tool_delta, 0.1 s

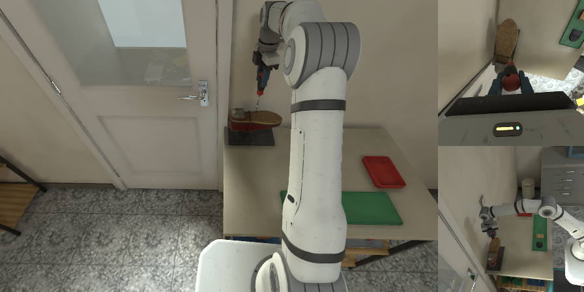R 164 449 698, 0 100 2, 30 2 -95, 33. Base. Head 5 50. Camera 820, 0 77 64, 100 0 0

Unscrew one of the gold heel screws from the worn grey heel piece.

R469455496501500531491 B500500500 E500499
